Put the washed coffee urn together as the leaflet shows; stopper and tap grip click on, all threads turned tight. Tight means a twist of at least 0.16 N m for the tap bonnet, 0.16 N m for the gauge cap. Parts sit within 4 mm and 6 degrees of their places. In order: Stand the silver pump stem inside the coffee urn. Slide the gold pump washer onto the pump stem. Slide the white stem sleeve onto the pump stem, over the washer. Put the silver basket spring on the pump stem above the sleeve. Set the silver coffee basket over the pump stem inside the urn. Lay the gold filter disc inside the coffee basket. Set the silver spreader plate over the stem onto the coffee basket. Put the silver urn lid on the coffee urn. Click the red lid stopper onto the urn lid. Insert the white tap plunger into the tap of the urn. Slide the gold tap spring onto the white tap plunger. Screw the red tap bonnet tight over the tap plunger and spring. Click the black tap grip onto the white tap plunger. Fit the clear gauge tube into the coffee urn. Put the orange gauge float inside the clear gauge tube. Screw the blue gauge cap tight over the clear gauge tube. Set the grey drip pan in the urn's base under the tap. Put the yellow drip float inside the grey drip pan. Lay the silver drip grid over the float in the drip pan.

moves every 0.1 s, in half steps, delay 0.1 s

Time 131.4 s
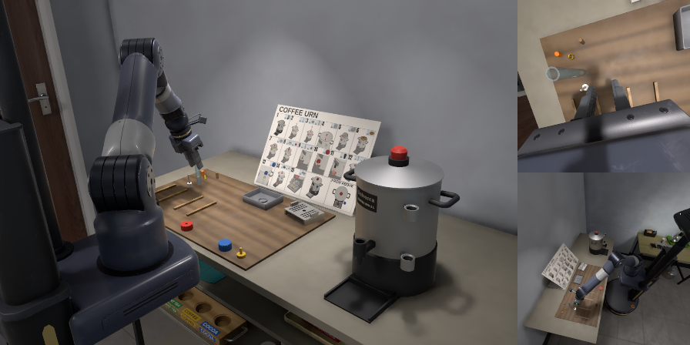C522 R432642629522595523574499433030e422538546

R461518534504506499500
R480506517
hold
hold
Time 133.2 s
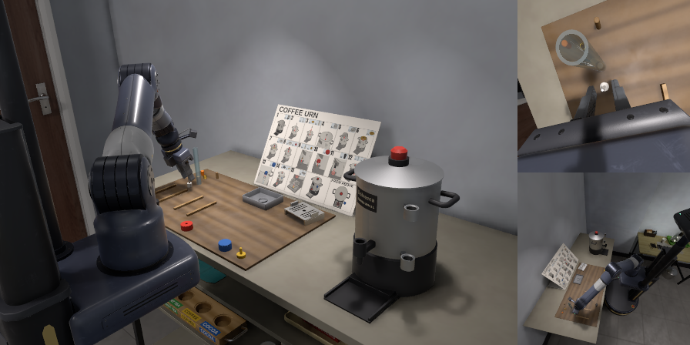C522 R424656637524594524571500429030e416553553

R500496498500500500495
hold
R500498498500500500495
hold
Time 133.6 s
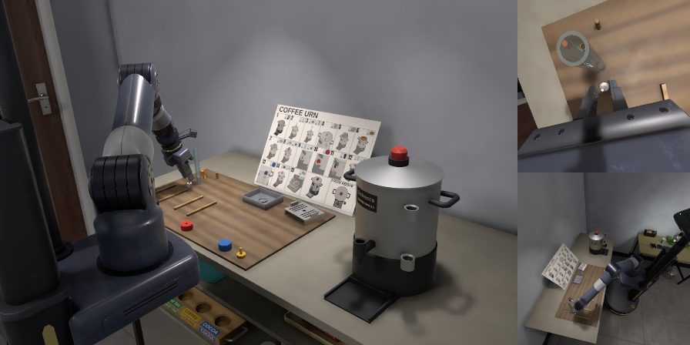C522 R424656637524594524571500429021e416553553

R500498498500500500495
hold
R501498498500500500495
R501498498
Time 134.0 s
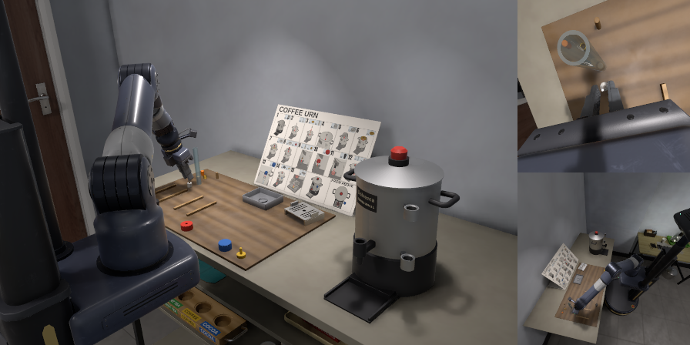C522 R424656637524594524571500429012e416553553

R500498498502500500497
R500498498
R500498498500500500497
hold
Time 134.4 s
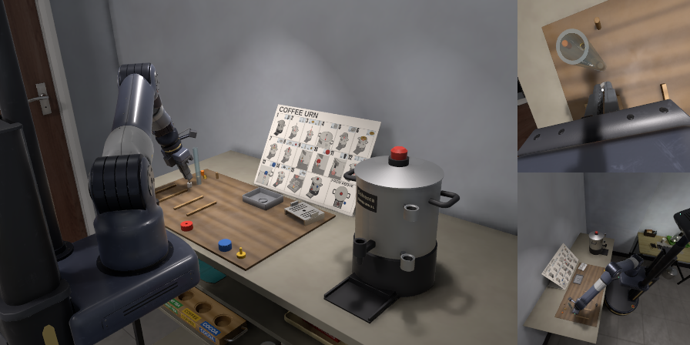C522 R424656637525594524571500429005e416553553

R501498498
hold
hold
R500498498500500500505
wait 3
R501466496
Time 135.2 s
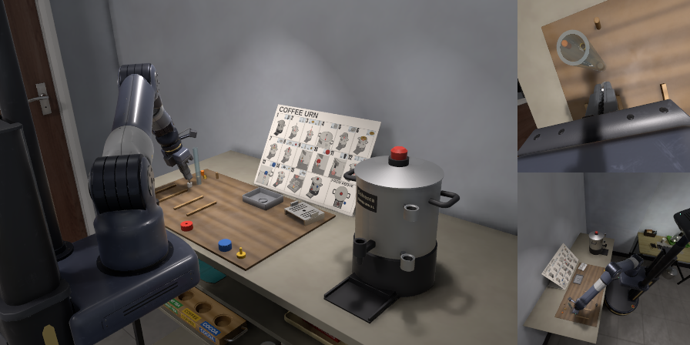C522 R424656637524594524571500429005e416553553

R507436488
R529440460
R552464427
R564474410
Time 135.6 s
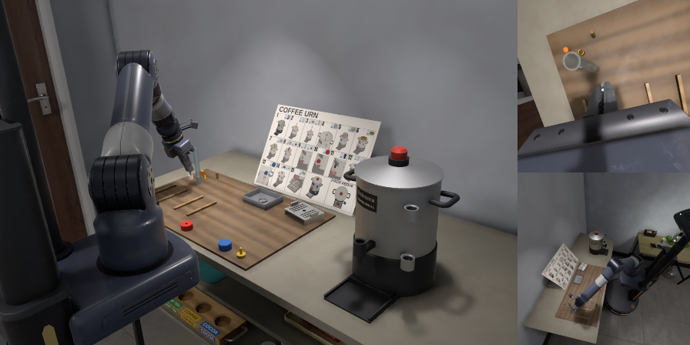C522 R430645629524594525571500429005e420540547

R564478408
R564480410
R562478410
R566478408
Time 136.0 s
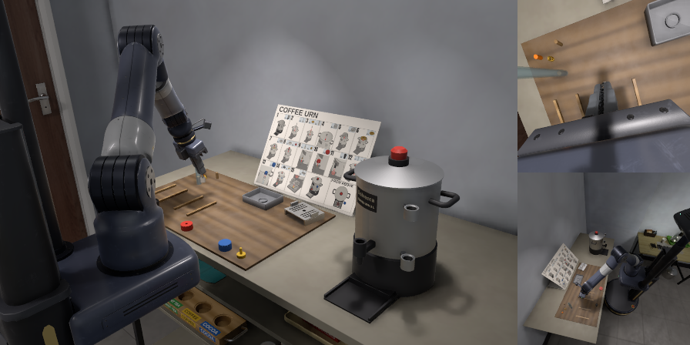C522 R442641612524594525571500429005e425529539

R565478412
R566478409500500502500
R564478410
R562480410
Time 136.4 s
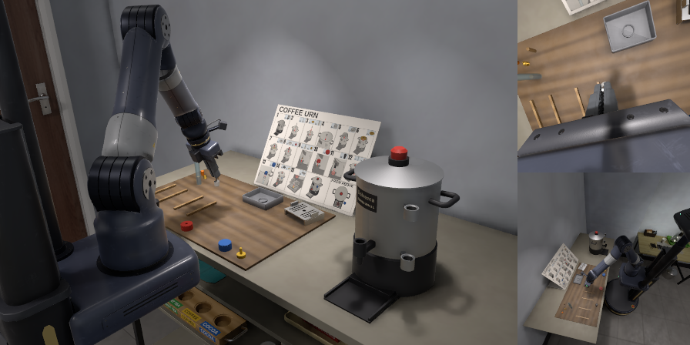C522 R458636590523594525571501430005e434515523

R562480410
R565480412
R566478409
R566478409
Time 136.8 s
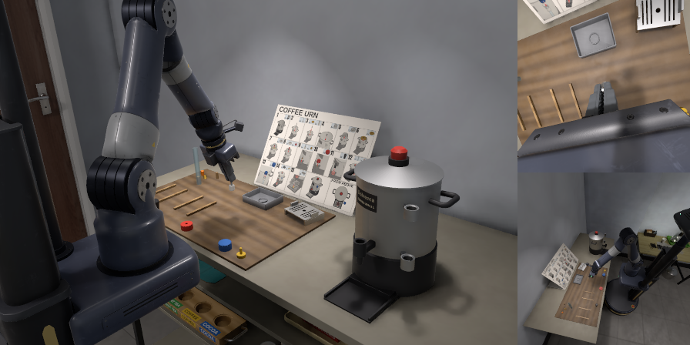C522 R472632571523594525571501430005e440508511

R566478409
R565480412
R564480410
R563480412
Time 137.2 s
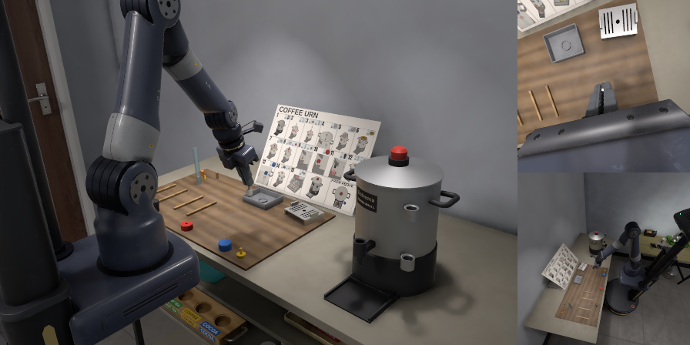C522 R486628551523594525571501430005e444503497

R563480412
R566480408498502499500
R564480410
R565480412
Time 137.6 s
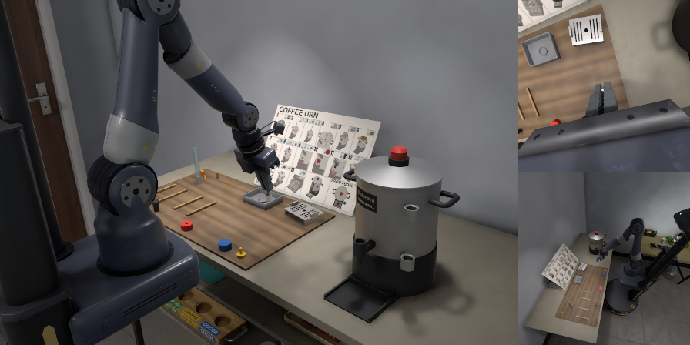C522 R499624535524594525570501429005e446501489

R566480409
R565480412
R565480412
R565480412
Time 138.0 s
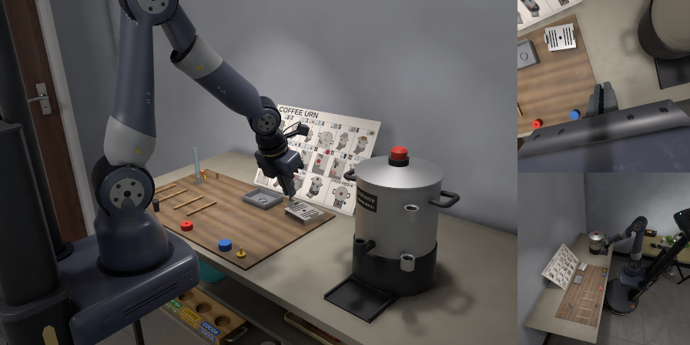C522 R513619515524594525570501429005e448500480

R565480412
R565480412
R565482412
R566482409
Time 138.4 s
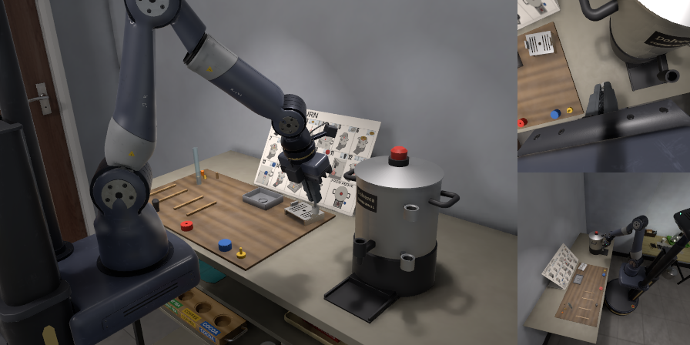C522 R529614493524594525571501429005e454502472

R563480414
R562482417
R556484424
R541496442
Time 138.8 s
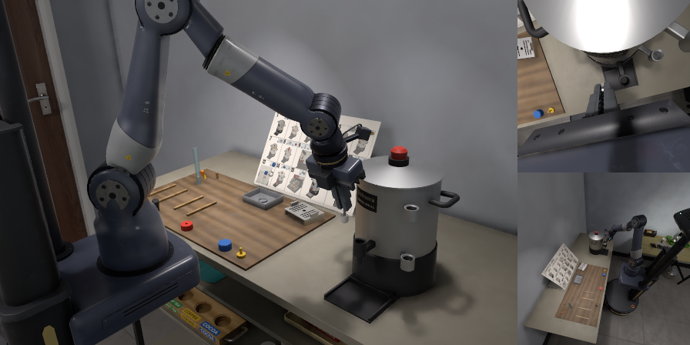C522 R542611475524594525571501429005e461504466

R524508465
R511510485
hold
hold
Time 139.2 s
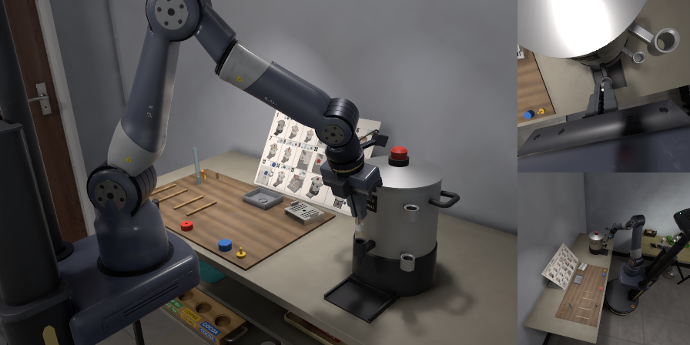C522 R545612470524594525571500429005e464506464

hold
hold
hold
R499500502
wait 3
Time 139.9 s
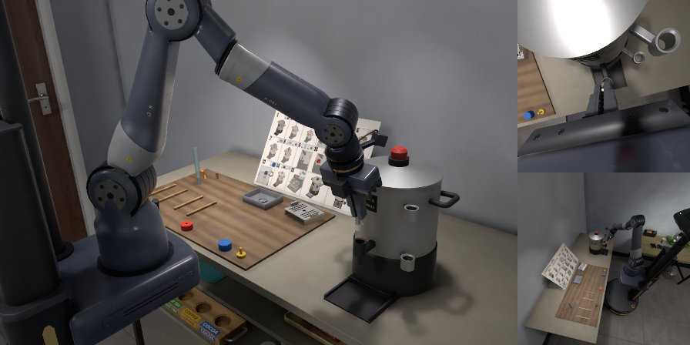C522 R545612471524594524571500429005e464506464

R500516500
R502532500
R502532500500500502500
R500524500
R498520500
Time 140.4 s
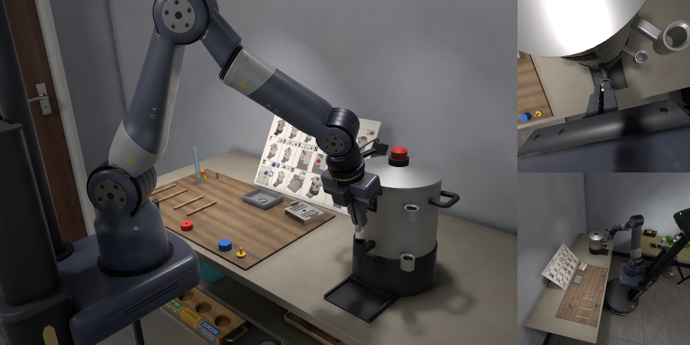C522 R546617471524594525571501429005e468508464

R498518500
R498520499
R498520499
R498518500
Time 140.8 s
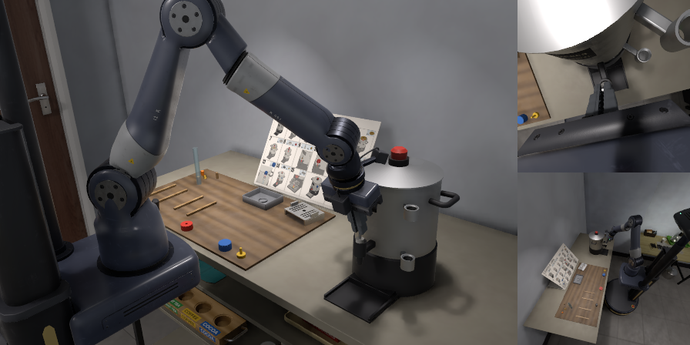C522 R546622471524594525571501429005e470509464

R498516500
R498510500
hold
hold
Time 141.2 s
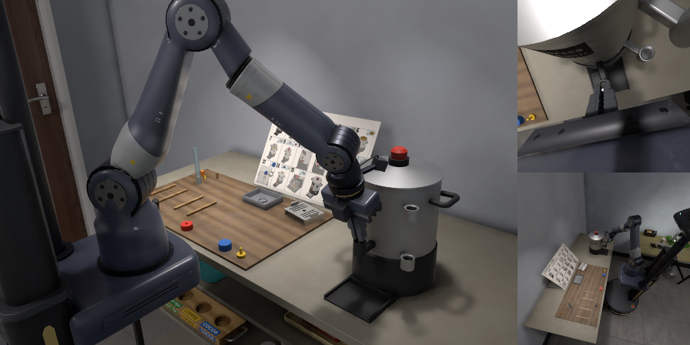C522 R546625471524594525570501429005e472511463

hold
R498500500500500500517
hold
hold
hold
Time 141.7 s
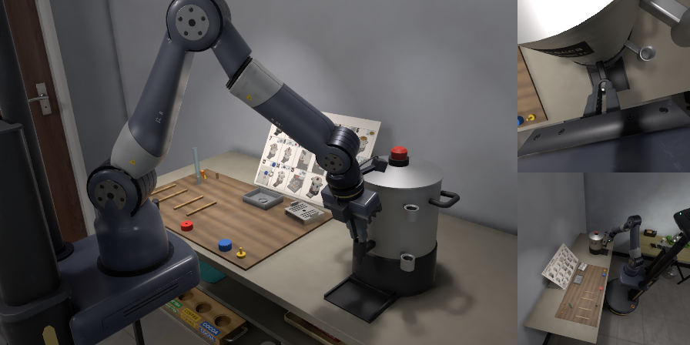C522 R546625471524594525570501429014e472511463

hold
hold
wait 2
R498468499
R494442501500502500517
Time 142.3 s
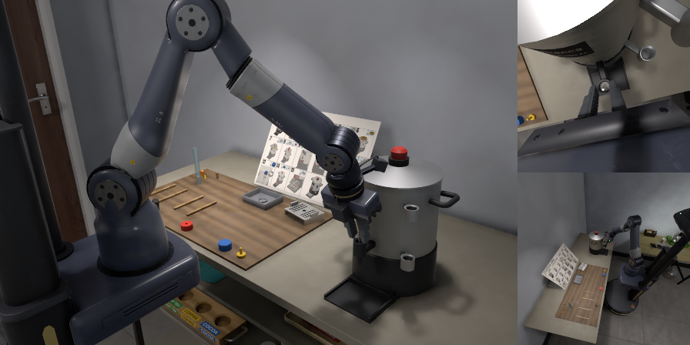C522 R546625471524594525571501429022e473511463

R482450527500510500500
R471474559500518500500
R462490581498524500500
R459498593499528502500
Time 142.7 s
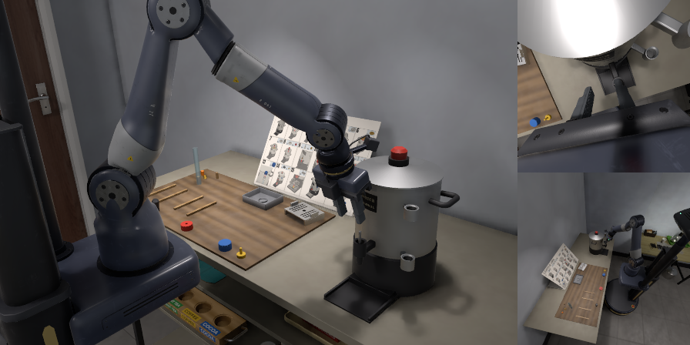C522 R540616481526594521561500421039e462505469

R456502595500530502500
R457504593500530502500
R458502595500528502500
R458504595500528502500
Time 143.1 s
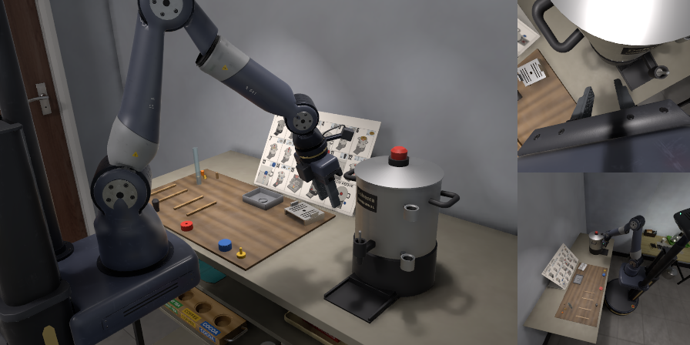C522 R532617500529595515545500411039e457503476

R457504593500530502500
R457502593500530502500
R457502593500530502500
R457504593500530502500
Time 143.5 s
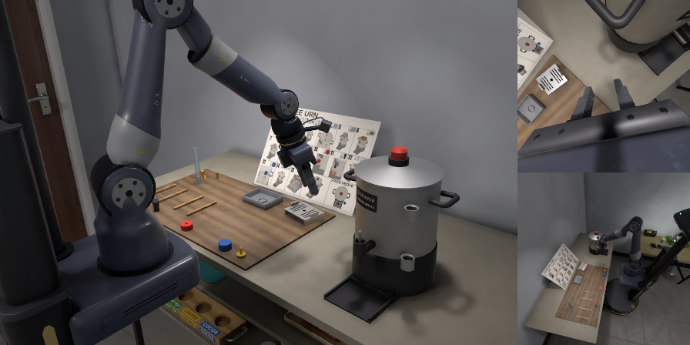C522 R522617523530595507522500402039e452503487

R456504595500530502500
R458504595500530502500
R456504595502530501500
R457504591502530501500
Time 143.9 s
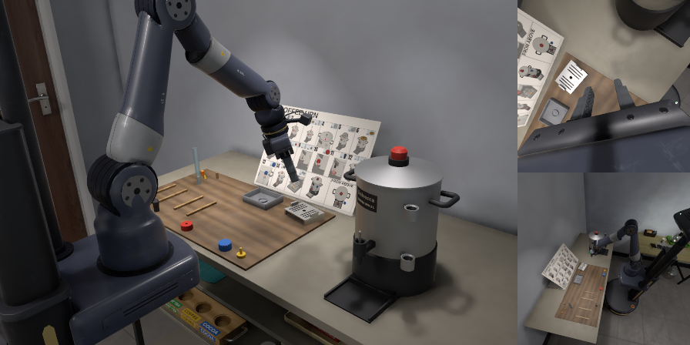C522 R512618544530595500500500400039e452506499

R457504593502530501500
R457504593500530502500
R455502593500530502500
R455502593502528501500
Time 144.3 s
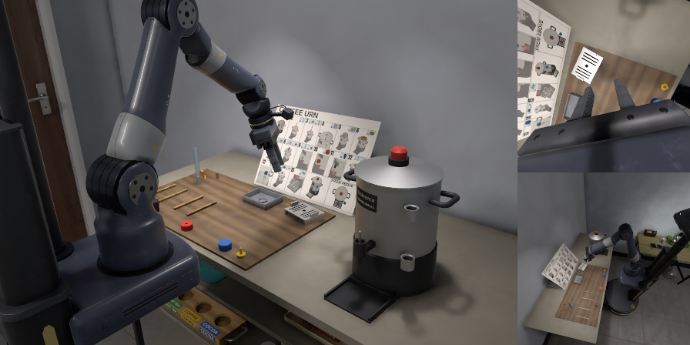C522 R504619562529596494480500402039e451510509

R457504591502528501500
R455504593502530501500
R457504593502530501500
R457502593502528501500
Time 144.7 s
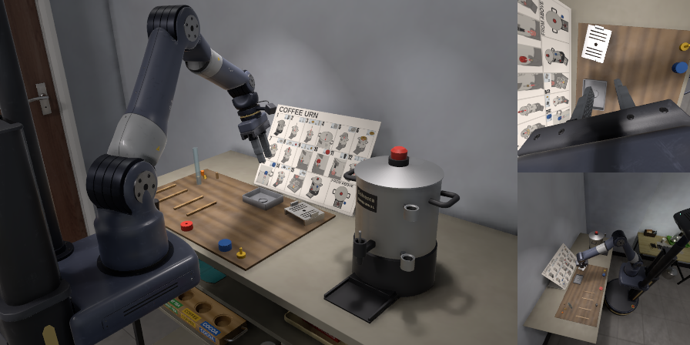C522 R493620586525596488456500410039e449521526

R455504593502528501500
R455504593500528502500
R460502588500528502500
R461502584502526501500
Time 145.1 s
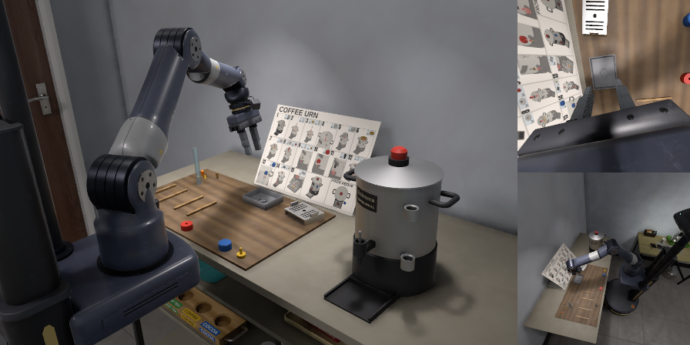C522 R483621606521596483438499422039e447536541

R469502565502520501500
R478500545502514501500
R491498523
R498498507502502500500
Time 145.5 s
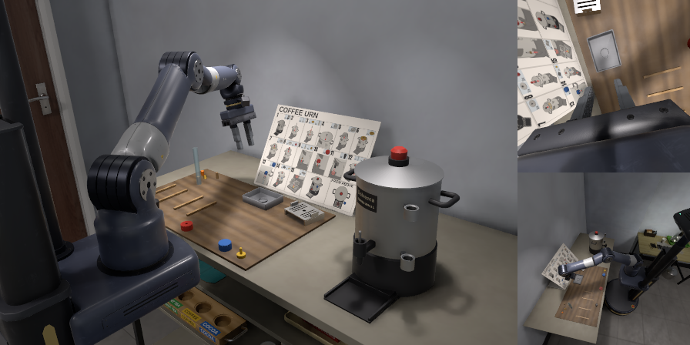C522 R478622617518597481429499429039e446547548

hold
hold
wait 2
R502496493
hold
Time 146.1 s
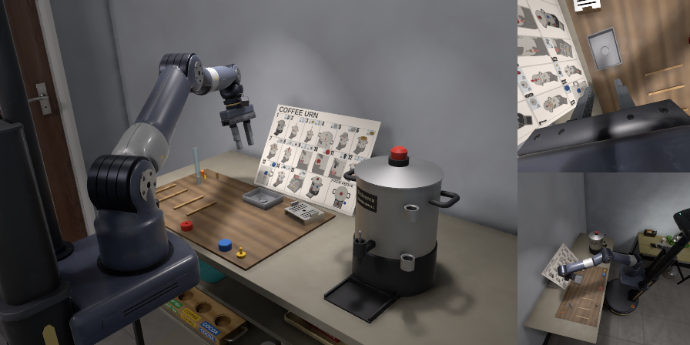C522 R478622617518597482429500429039e446547548

hold
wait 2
B500507500
B499519500
B499533500
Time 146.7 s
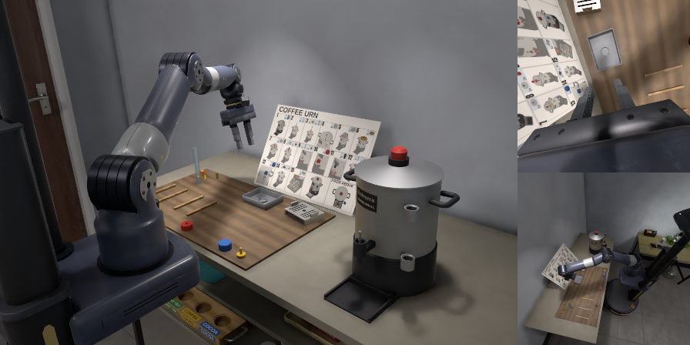C522 R477621618518597482429500429039e443547550

B498544500
B498553501
B498559501
B498560501
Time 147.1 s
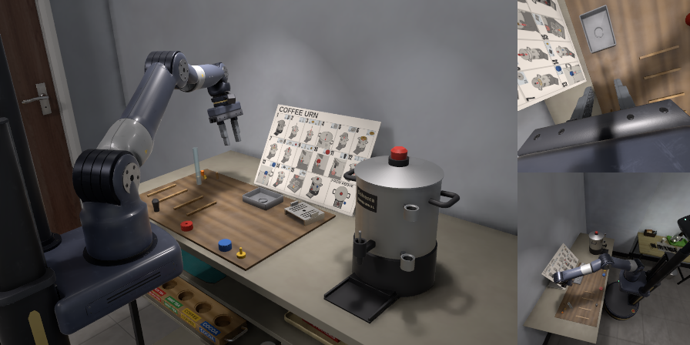C522 R464621630518597482429500429039e431547561

B498561500
B498556500
B498551500
B498541501
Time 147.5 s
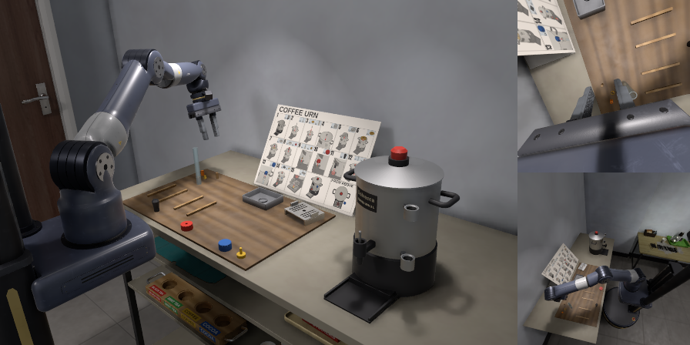C522 R442622649518597482429500429039e408547582

B499529501
B499515500
hold
hold
